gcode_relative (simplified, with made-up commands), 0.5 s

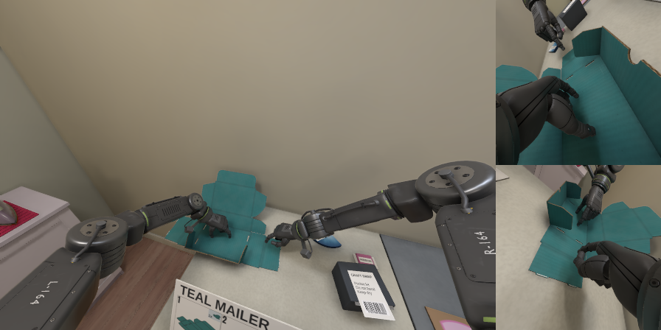R 476 -166 850, 0 0 -100, 61 80 0, 0, tips 28 66 80, 24 92 102, 5 34 53, -8 32 49, -18 31 46. L 563 62 815, 0 0 -100, 12 99 0, 41, tips 13 -3 105, 13 -77 106, 5 -37 62, -8 -33 55, -18 -33 50. Base. Camera 138 -11 1450, 83 -8 -55, -10 -100 0

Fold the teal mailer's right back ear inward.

T1 G91 G1 X51.0 Y-22.9 Z1.0 A-5.2 B3.7 C-1.8 S0.0
T2 G91 G1 X0.0 Y0.0 Z0.0 A0.0 B0.0 C0.0 S26.2
T2 M100 (thumb) -0.6 3.8 -0.4
T2 M100 (index) -0.4 -2.0 0.2
